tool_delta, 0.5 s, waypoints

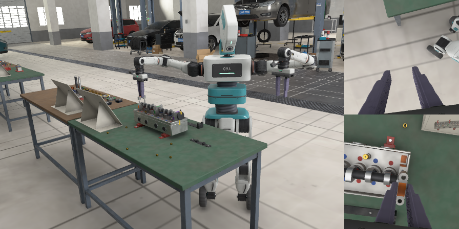R -258 550 2225, -1 100 0, -64 -1 77, 17. L 657 492 1842, 0 100 -1, -57 1 82, 44. Base. Camera 763, -1 30 95, 100 5 0

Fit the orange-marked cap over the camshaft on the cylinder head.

R500500510500500499483 L500500500501500500500 B500500500
